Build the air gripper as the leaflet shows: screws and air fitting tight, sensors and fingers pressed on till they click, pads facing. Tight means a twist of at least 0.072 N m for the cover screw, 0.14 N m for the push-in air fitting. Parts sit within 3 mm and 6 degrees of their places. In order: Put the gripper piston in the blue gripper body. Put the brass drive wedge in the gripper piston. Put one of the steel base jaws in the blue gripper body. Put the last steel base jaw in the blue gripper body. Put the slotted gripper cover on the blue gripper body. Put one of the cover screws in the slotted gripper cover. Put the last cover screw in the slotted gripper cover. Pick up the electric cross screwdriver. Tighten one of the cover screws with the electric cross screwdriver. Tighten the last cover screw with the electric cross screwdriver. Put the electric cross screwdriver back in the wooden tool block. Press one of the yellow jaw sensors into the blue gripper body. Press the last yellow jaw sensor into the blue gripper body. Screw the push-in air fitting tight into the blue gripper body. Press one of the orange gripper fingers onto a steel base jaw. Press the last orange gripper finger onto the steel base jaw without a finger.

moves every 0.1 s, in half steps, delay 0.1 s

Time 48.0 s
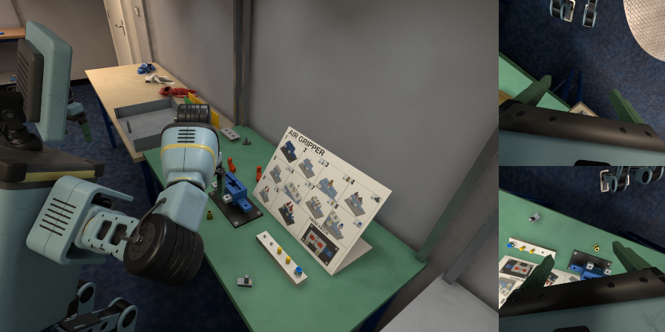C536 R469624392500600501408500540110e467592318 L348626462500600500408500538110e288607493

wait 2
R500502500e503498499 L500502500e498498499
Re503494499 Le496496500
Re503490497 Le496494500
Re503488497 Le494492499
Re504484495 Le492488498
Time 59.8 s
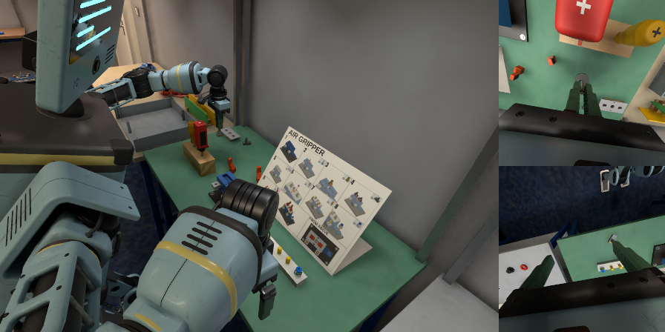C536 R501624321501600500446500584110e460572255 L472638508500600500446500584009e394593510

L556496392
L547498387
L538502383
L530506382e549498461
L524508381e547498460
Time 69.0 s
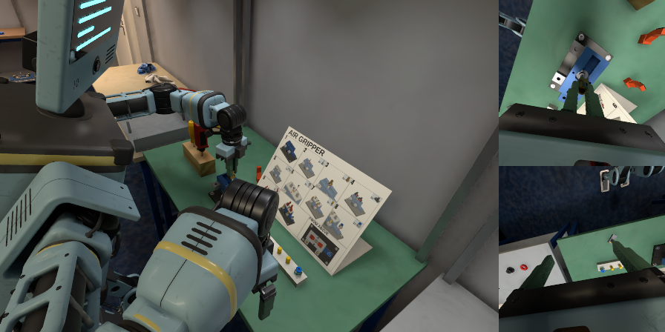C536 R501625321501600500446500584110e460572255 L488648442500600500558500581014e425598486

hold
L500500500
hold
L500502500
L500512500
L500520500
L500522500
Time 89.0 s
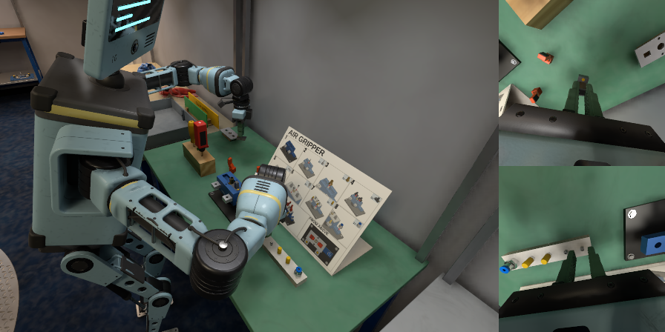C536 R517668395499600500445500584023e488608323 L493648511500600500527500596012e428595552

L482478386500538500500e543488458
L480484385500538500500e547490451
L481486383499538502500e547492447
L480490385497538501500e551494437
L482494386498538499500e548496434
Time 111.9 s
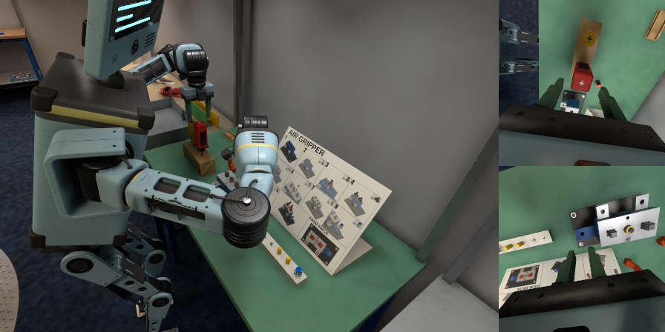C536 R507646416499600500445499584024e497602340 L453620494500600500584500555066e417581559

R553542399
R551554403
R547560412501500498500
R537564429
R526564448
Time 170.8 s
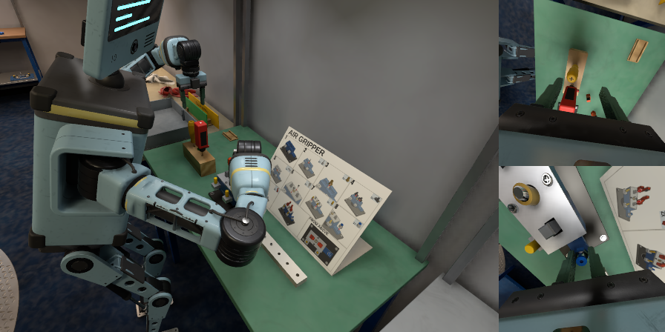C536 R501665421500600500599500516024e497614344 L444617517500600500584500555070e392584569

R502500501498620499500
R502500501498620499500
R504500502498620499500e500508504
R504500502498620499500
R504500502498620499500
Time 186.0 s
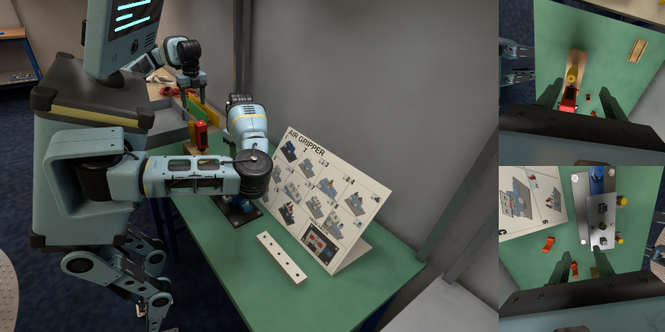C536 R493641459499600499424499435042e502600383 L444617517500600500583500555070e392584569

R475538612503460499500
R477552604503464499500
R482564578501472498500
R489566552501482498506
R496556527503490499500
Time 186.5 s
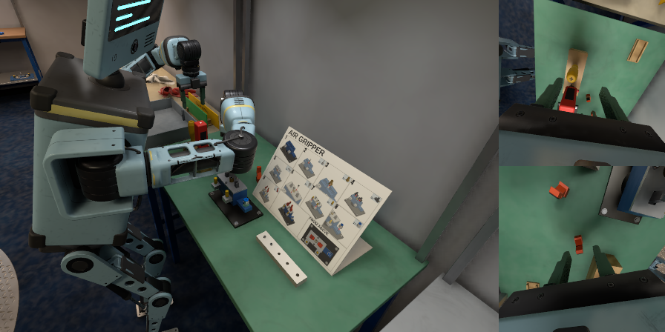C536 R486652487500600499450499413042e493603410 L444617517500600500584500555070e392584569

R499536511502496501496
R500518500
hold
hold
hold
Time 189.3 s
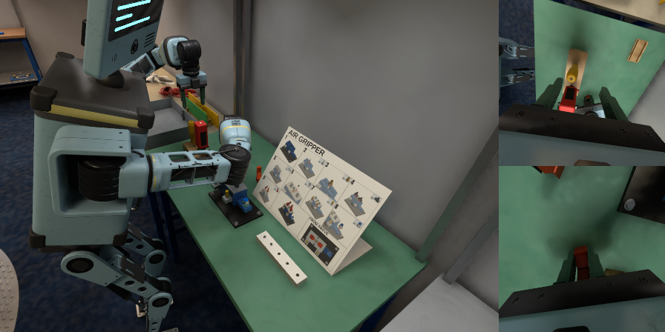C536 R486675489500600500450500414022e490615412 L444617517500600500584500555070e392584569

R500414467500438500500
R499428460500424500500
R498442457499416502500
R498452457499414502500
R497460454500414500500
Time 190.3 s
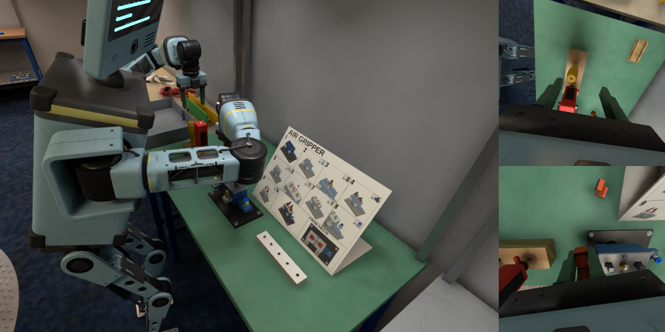C536 R484646468500600500576500435022e500599392 L444617517500600500584500555070e392584569

R499484455500416500500
R498488457500414500500
R498494457500414500500
R498498457499418502500
R497504463501428503500
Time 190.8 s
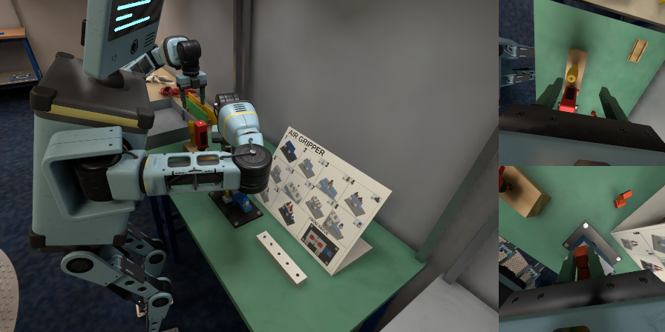C536 R484643456501600500600499509022e503598381 L444617517500600500584500555070e392584569

R498510471502442501500
R498516479500460500500
R499516488498478499500
R500510496500492500500
R500504500500498500500
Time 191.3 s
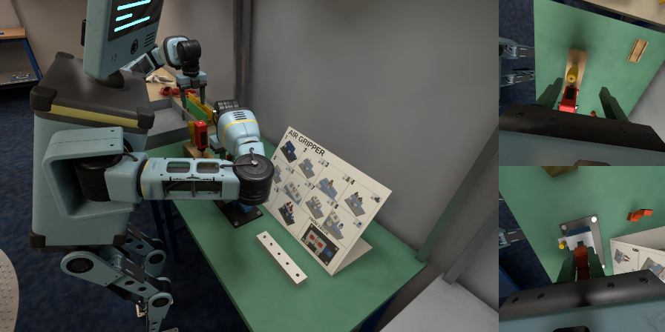C536 R483646449500600500585500553022e503600374 L444617517500600500583500555070e392584569

hold
R500500500
R500500500
R498508499
R498514499500502500500
R498516499
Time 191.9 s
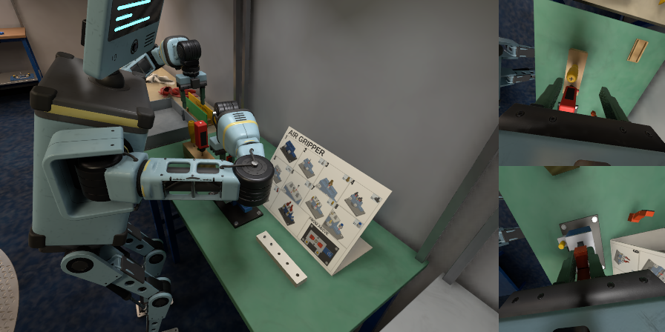C536 R483647449500600500584500554022e503601374 L444617517500600500584500555070e392584569

R500512500
R500508500
hold
hold
hold
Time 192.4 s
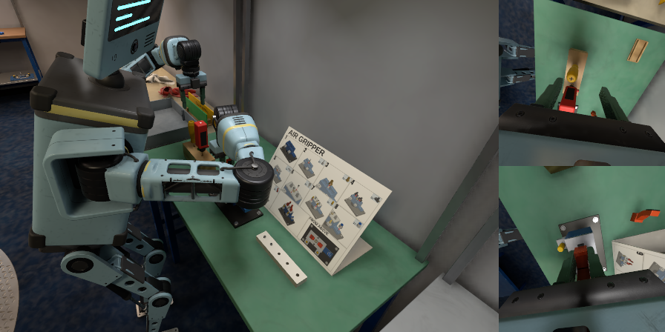C536 R483649449500600500585500553022e503602374 L444617517500600500584500555070e392584569

R500512500e501498498
R500522500
R501522498
R500518500
hold
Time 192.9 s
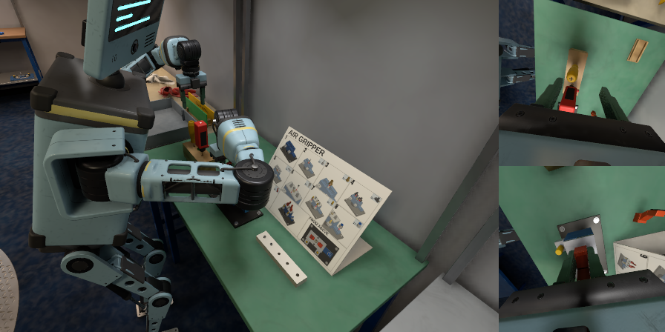C536 R483653449500600500585500553022e503603374 L444617517500600500584500555070e392584569

R500510500
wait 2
R500504500
R500498500
hold
R500498500
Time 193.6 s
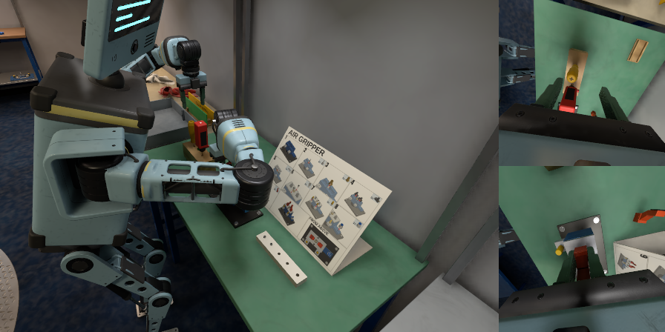C536 R483653449500600500585500553022e503603374 L444617517500600500584500555070e392584569

hold
hold
R500498500500500500522
hold
hold
hold
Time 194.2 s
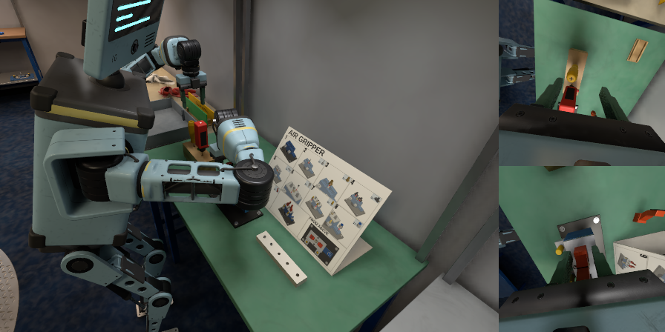C536 R483653449500600500585500553043e503603374 L444617517500600500584500555070e392584569

hold
hold
R500484500
R500460500
R500426500
R504404500
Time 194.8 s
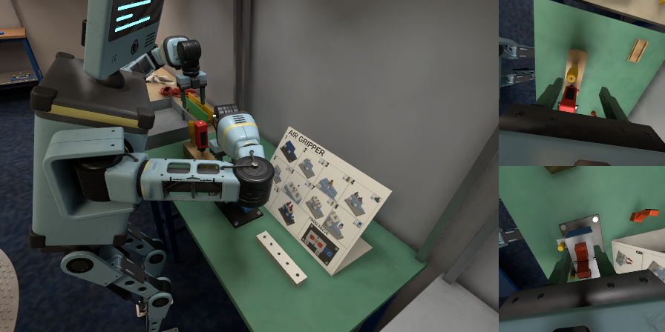C536 R483647449500600500585500553044e503601374 L444617517500600500584500555070e392584569

R528406502500504500500
R556430504500510500500e499446493
R585478512500516500500e498460495
R600524526500518500500e499492513
R596554546500520500500
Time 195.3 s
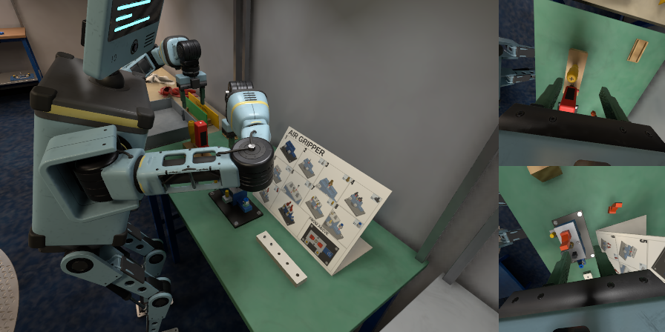C536 R497631451500600500589500545044e503588374 L444617517500600500584500555070e392584569

R580570565500520500500
R559578578501518498500
R539584582499516497500
R522582572501512498500
R511574553501508498500
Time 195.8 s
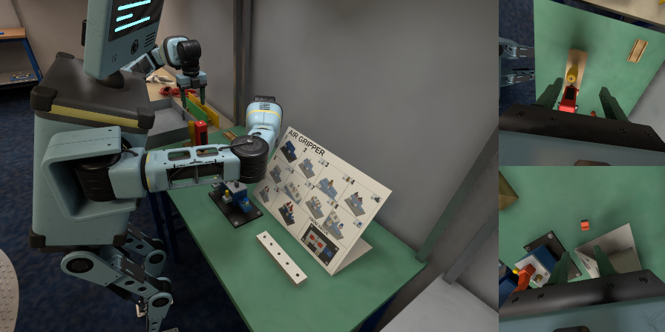C536 R514652470499600500596501529044e500598394 L444617517500600500584500555070e392584569

R504556530501506498500
R500540513
R500520504
hold
hold
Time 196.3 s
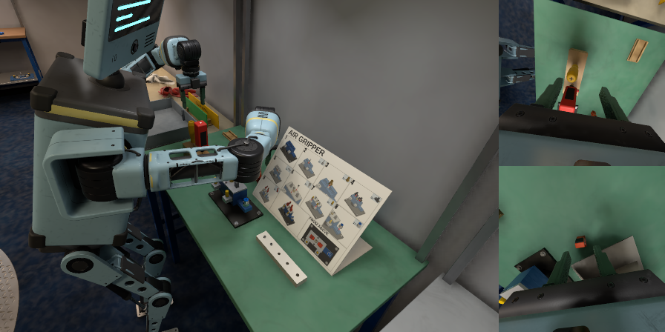C536 R515660474500600500596500527044e498603399 L444617517500600500584500555070e392584569

R499514497501502498500
R499530493500504500500
R499546493500504500500
R499556497
R500558500
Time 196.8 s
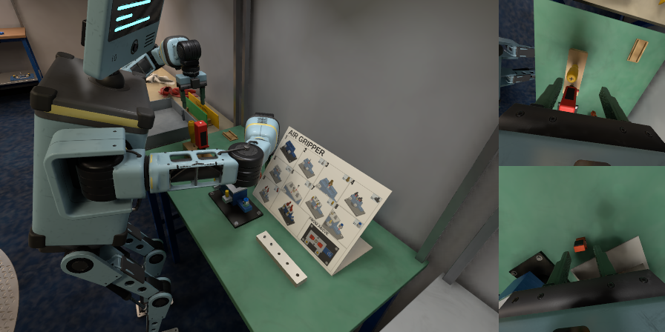C536 R515668473500600500597500525044e498605398 L444617517500600500584500555070e392584569

R499552502
R500538500
R500524500
R500510500
hold
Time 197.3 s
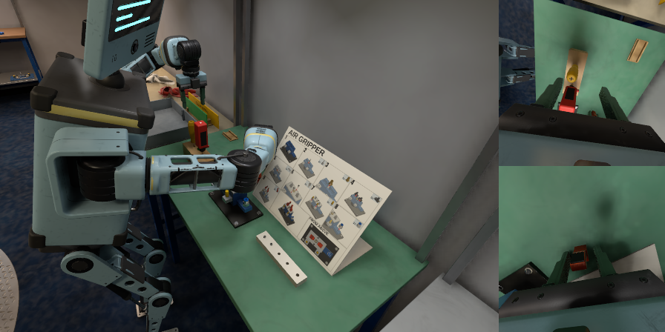C536 R515678473500600500597500525044e497612399 L444617517500600500584500555070e392584569

R500500500
R500500500500500500460
R500500500500500500460
R500500500500500500466
hold
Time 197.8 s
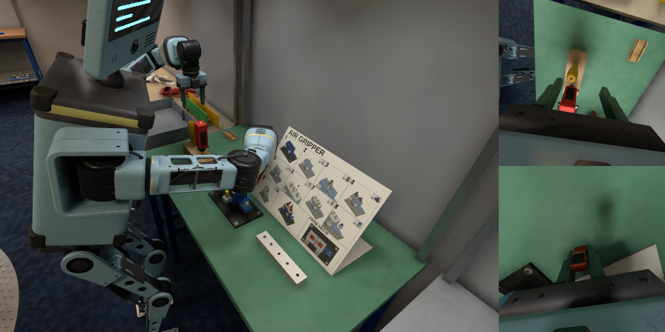C536 R514678473500600500597500525022e497612399 L444617517500600500584500555070e392584569

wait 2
R500486500
R501468498
R497440492500498500500
R490418482500496500500
R481406469499492502500
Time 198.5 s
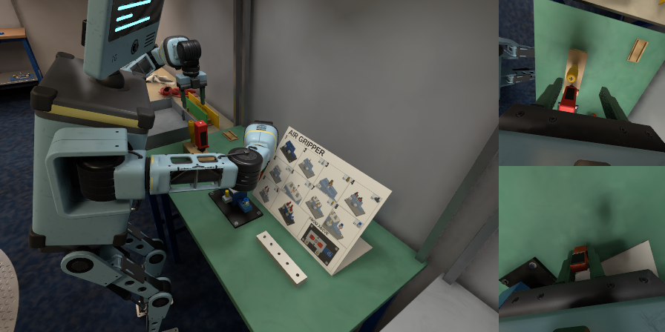C536 R514672473500600500597500525022e498608397 L444617517500600500584500555070e392584569

R474406455499490502500
R466414440499486502500
R461422431499484502500
R456434423499482502500
R452446417499480502500
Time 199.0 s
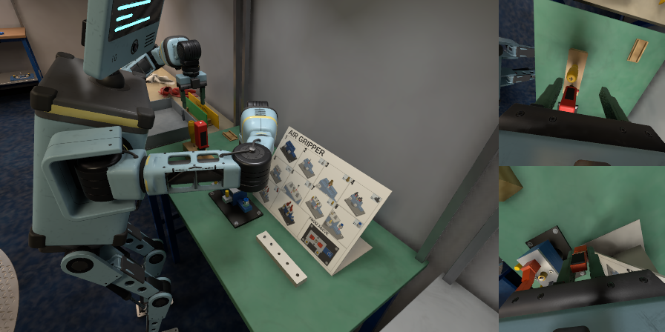C536 R506646458500600501593499537022e503595378 L444617517500600500584500555070e392584569

R449464410499480502500
R449482410499480502500e499488416
R458510428499484502500
R471532449499488502500
R484536473
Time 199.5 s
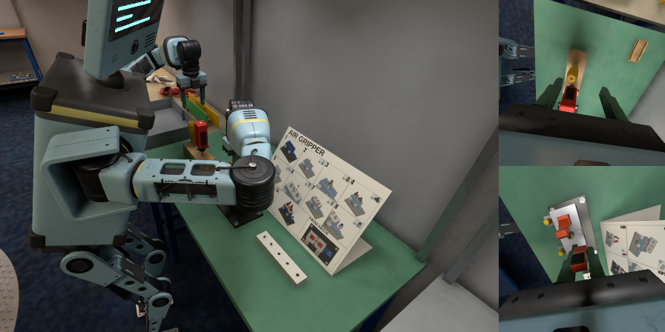C536 R494640438501600501586499551022e503593361 L444617516500600500584500555070e392584569

R493526490499496502500
R497514497
R498506499500500500500
R500500500
hold
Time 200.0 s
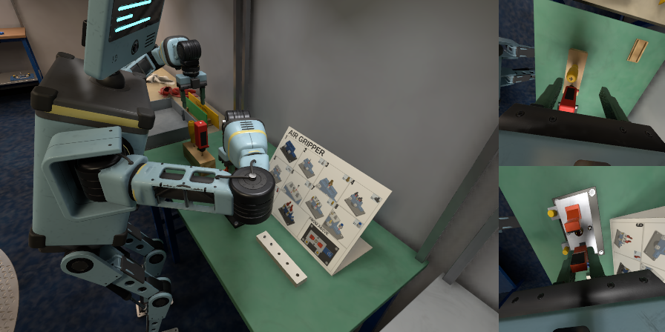C536 R492646434499600501584500554022e502596357 L444617517500600500583500555070e392584569

R502500501
R503506499
R503514497
R503516497
R503512499
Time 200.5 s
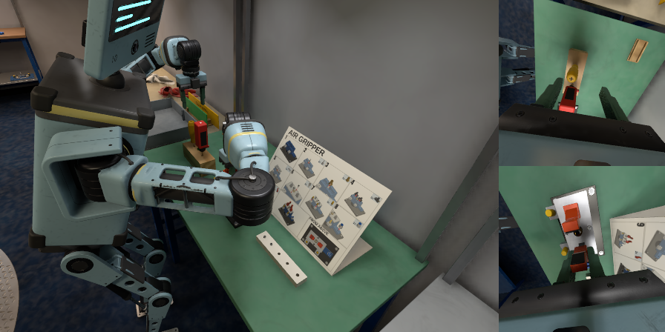C536 R493648434500600501584500554022e502597357 L444617517500600500584500555070e392584569

R500506500
hold
hold
R499512502
R498524504
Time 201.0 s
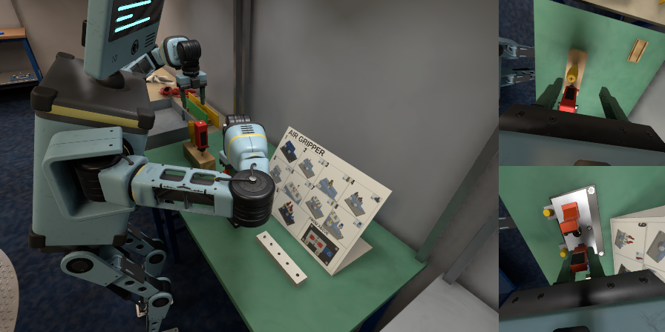C536 R493649434500600501584500554022e502598357 L444617517500600500584500555070e392584569

R499524502
R499516502
R500512500
hold
hold
hold
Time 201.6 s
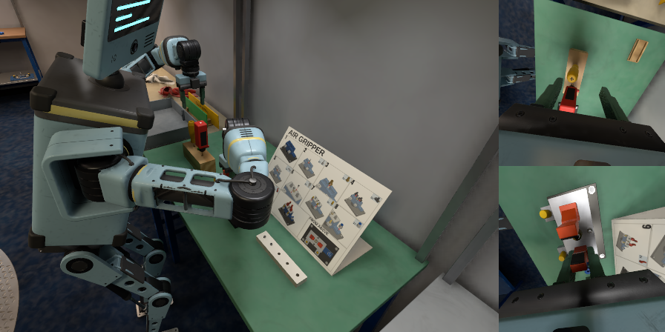C536 R492653434500600501584500554022e502600357 L444617517500600500584500555070e392584569

R500504500
R500498500
R500496500
hold
hold
R500498500500500500522
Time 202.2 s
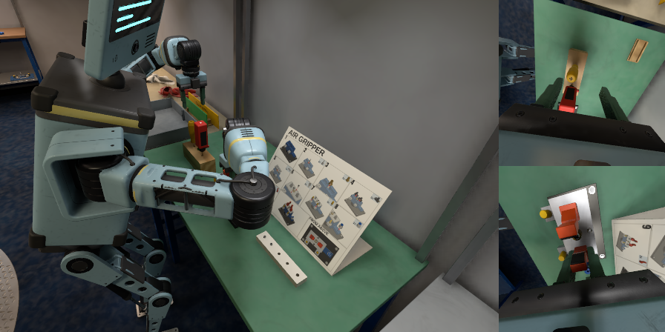C536 R493653435500600501584500554022e502600357 L444617517500600500583500555070e392584569

hold
hold
hold
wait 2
R500484500
R500466500
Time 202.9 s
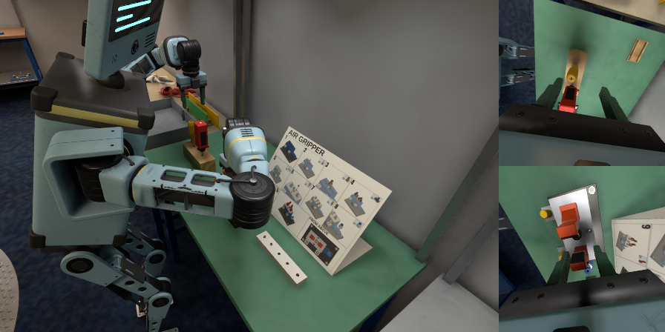C536 R492652434500600501584500554044e502599357 L444617517500600500584500555070e392584569

R499436502
R499412502500500500503e500450504
R501394498e498440504
R501388494500500500510e496440505
R499390488e493438497
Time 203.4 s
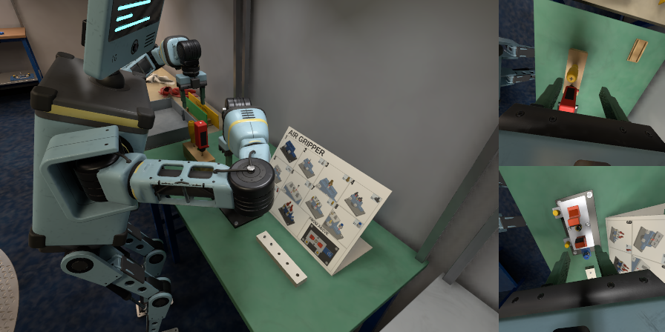C536 R492633434500600501584500554047e502590358 L444617517500600500584500555070e392584569

R499392484500500500510e485422489
R498406479e481422485
R499424478498500499504e480432482
R500452480e485458484
R500470487
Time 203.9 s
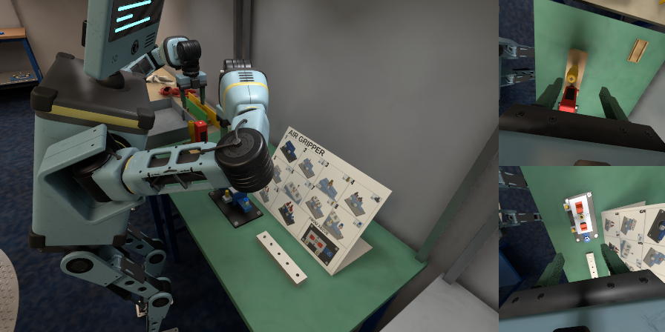C536 R492607430500600501584500554070e498571354 L444617517500600500584500555070e392584569

R501488494
R501498498
hold
hold
hold
